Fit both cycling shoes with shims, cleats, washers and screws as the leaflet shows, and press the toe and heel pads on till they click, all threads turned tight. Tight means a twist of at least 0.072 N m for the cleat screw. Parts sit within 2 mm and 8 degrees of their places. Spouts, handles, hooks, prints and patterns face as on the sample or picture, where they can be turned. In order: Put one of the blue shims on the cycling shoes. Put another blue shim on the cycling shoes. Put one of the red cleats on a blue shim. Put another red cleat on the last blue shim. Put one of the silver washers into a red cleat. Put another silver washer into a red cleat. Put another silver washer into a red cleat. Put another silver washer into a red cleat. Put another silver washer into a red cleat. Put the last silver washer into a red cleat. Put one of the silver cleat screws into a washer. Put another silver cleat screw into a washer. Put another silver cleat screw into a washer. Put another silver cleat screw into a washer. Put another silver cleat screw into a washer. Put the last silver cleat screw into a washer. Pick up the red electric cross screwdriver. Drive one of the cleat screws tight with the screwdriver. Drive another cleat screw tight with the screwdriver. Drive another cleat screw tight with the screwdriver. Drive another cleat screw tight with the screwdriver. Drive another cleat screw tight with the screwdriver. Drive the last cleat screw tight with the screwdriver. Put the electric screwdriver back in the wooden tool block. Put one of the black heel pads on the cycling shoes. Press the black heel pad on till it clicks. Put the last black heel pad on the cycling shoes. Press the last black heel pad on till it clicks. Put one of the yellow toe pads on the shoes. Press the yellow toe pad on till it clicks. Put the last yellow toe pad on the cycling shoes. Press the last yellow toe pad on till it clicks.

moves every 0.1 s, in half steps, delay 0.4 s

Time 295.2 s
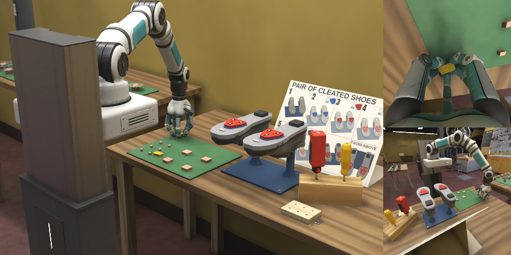C520 R484697769500600500408500540025t500481647i520492647m512519648r488517647l472491647e463566697

Rt500508496i488505493m493489493r506491494l514505493
Rt500504498i492503496m496492496r503494497l510503496
hold
hold
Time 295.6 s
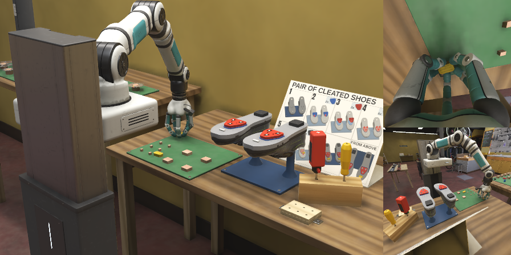C520 R484698770500600500408500540022t500483646i520493646m512518646r489516646l474492647e463566697

R500486497
R501472493
R508446477500504500500
R517428458500512500500
R525422435500528500500
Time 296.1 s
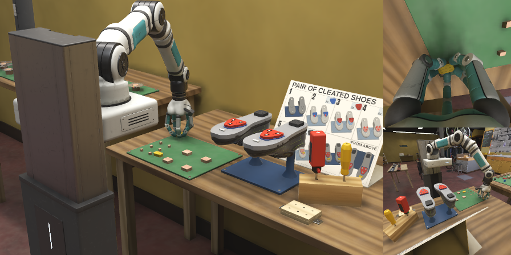C520 R484697769500600500408500540022t500483646i520493646m512517646r489515646l474491647e463565697

R529428416500542500500
R534432409500550500500t500505498i492504496m495492496r504494497l512504495
R534436407500554500500t500506497i490504495r505493496l513505494
R534438407497556500500t500507497i489505495m494490495r506492496l514505494
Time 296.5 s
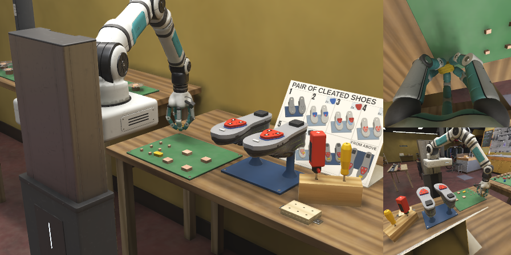C520 R487684761500600500413500549022t500483646i520493646m512517646r489515646l474491647e464550691

R535440405497556500500t500507496i488505494m493489494r506491495l515505493
R536444404499556501500
R536446404500556500500
R536446404500554500500
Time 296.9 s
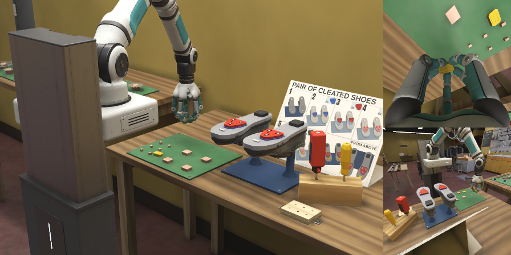C520 R494670742500600501438500579022t500483646i519493646m512518646r489515646l474492647e467532678

R536446404497554500500
R536448401497556500500
R536450401500556500500
R538452399500554500500
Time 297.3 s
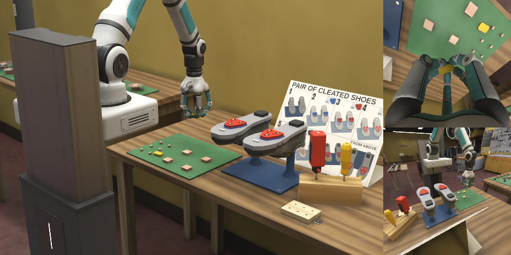C520 R502659722500600501475499597022t500484645i519493646m512518646r489515646l474491647e468519664

R538454399497554500500
R538460397497556500500
R538468397499554501500
R539480395500548500500
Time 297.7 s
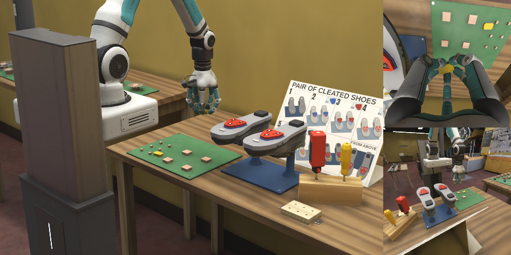C520 R510648701500600501516499599022t500484645i519493646m512518646r489515646l474491647e467509648

R539492398499538499500t500506497l516506492
R531504415499524499500
R522510438
R513512465497502500500
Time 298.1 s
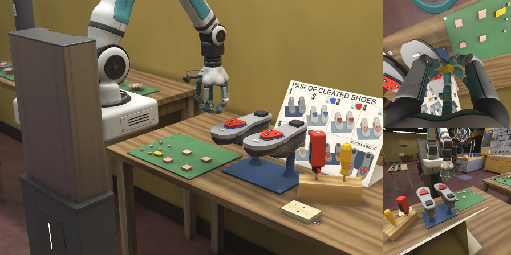C520 R517642682499600501549500587022t500484645i519493646m512518646r489515646l474491647e465505638

R506510486t500503499i492504497m496492497r502494497l512504495
R500506497
Rm496492496
Rt500504498i491504496r503495497
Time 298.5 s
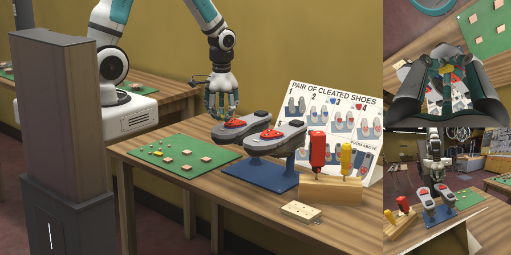C520 R523643666500600501562500579022t500484646i519493646m512518646r489515646l474492647e466503631

hold
hold
hold
hold
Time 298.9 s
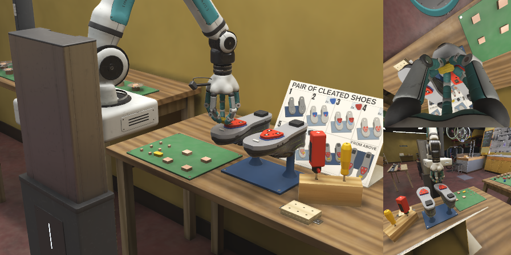C520 R523644665500600499562500579022t500483646i520493647m512518647r489515646l474491647e467504631

hold
R500500497503496500500
R499504499503490500500
R497512500500482500500
R497520500500478500500
R499528501500484500500
R499530499
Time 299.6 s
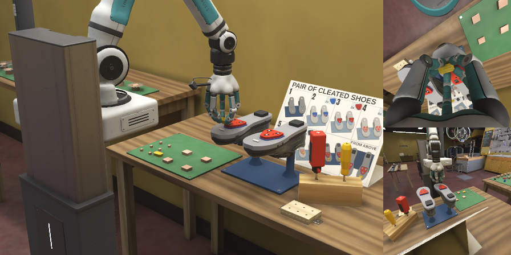C520 R523645665500600500560500580022t500483646i520493647m512518646r489515646l474491647e467504631

R499524499
R500514497
R499508496i490504494l512505494
R499508499t501505498i489504494m494490495r503493497l513505494
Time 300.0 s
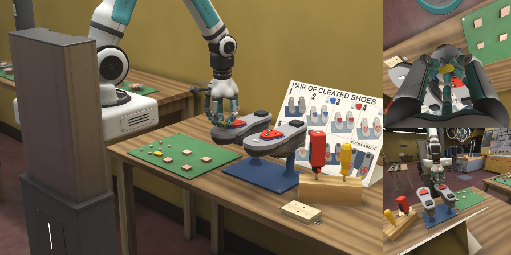C520 R523650666500600500550500587022t500483646i520493647m512518646r489515646l474491647e471506634

R499508499t501505497i488504493m494489494r504492496l515505493
Rm493488494r505492496
R500506497t501506498l516506493
R500492497
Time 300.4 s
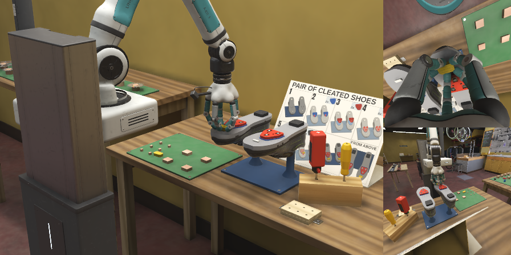C520 R523651665500600500550500587022t500484646i519493646m512518646r489516646l475492646e472506634

R499478499
R499468499t501504497i490504495m495490494r503493496l514505493
R497466497t501503498i492504496m496492495r502495497l512504494
R499476496
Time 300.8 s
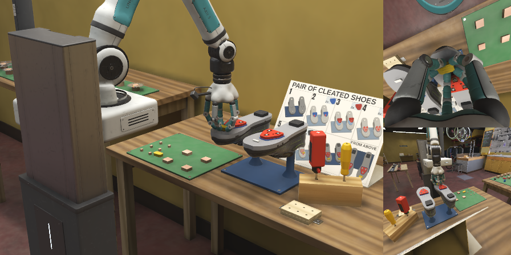C520 R523651666500600500550500587022t500484645i519493645m512518646r489515646l475492646e472506634

Rm495492496l512504495
hold
hold
hold
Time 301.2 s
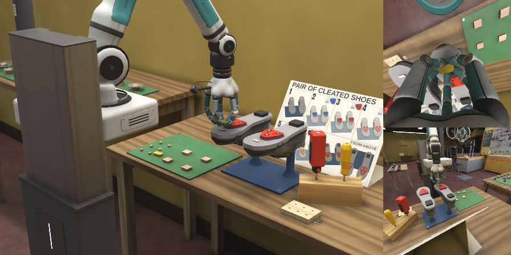C520 R523645665500600500550500587022t500483646i519493646m512518646r489516646l474492646e467504632

hold
hold
hold
R497508497500498500500
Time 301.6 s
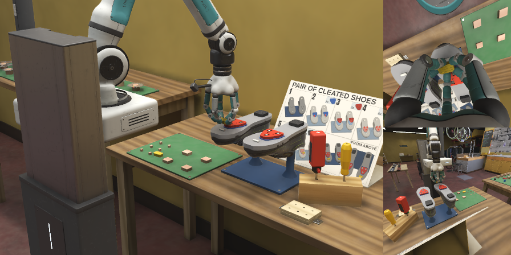C520 R523645665500600500550500586022t500483646i519493646m512518646r489516646l474492647e467504632

R494518497500496500500
R497526497
R499528499
R500522497
R499514499
R497506497
hold
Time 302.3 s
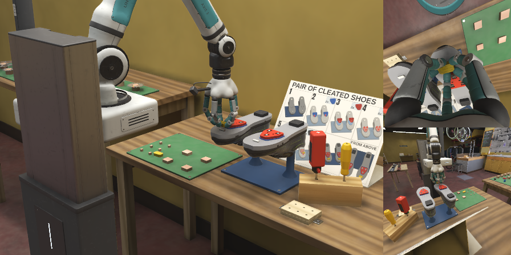C520 R522649665500600500549500587022t500483646i519493646m512518646r489516646l474492647e471506634

R500500497t501505498i491504496m495490495r504495498l513505494
Ri489504495m494489494r504494497l515506493
Ri491503496m495491496r504495498l512505495
Rt500501499i497501499m498497499r501498499l504502499
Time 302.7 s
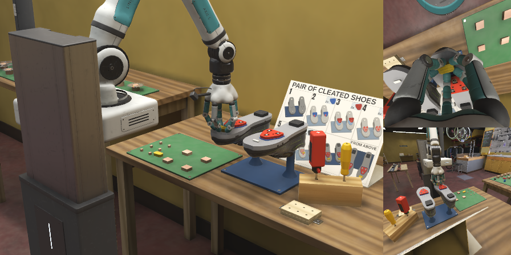C520 R522652665500600500549500587022t500483646i519493646m512518646r488515646l474491647e472506634

Rt500499500i501500500m500501500r499500500l499500500
Rr499501500
Rt500499500m501501500l499500500
Rt500499500i501500500r499502500l499500500
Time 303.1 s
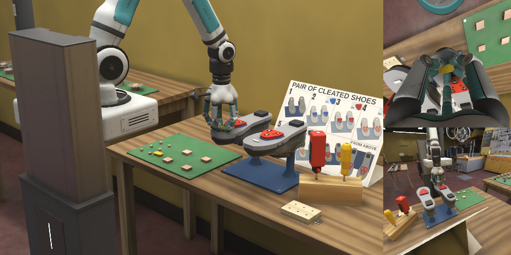C520 R522652665500600500549500587022t500483646i520493646m512518646r489516646l474491647e472506634

Rt500497500i503499500m502502500r497504500l497499500
Rt500491500i508498500m504505500r494508501l493498500
Rt500489500i508497500m506506500r492512501l490497500
Rt500491500i506498500m504504500r492513501l490497499
R500500500r493513502l492497499
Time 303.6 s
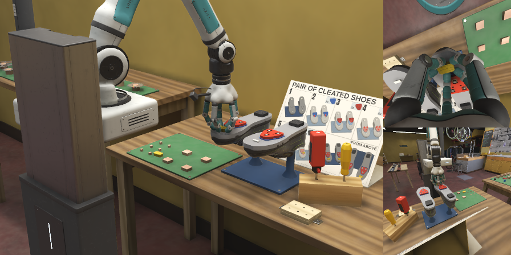C520 R522652665500600500549500587026t500481646i521493646m513520647r488516645l472491647e472506634

Ri501500500r494513503l498499500
R501498501r495513504l503501501
R503492503r496513504l505502501
R504484501t500501500i499501500m499499500r498510503l500500501
